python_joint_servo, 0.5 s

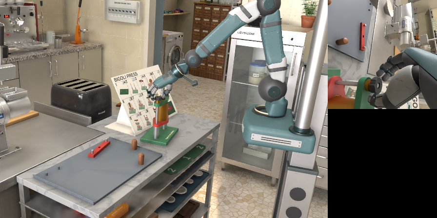R joints -8 6 132 -4 -44, 539 51 220, 33 -38 -87, 75 66 0, 38, tips 15 20 124, 24 73 125, 7 73 125. Torso joints 708. Base. Camera 110 1444 670, 26 -91 -33, -95 -29 6
arm.servo_j([-0.132, 0.098, 2.307, -0.073, -0.764])
arm.gripper.move(0.038)
arm.move_thumb(0.015, 0.020, 0.124)
arm.move_index(0.024, 0.073, 0.125)
arm.move_middle(0.007, 0.073, 0.125)
torso.move(0.708)
base.move(0.000, 0.000, 0.000)

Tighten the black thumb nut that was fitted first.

arm.servo_j([-0.133, 0.112, 2.316, -0.096, -0.763])
arm.gripper.move(0.030)
arm.move_thumb(0.015, 0.024, 0.124)
arm.move_index(0.024, 0.069, 0.125)
arm.move_middle(0.007, 0.068, 0.125)
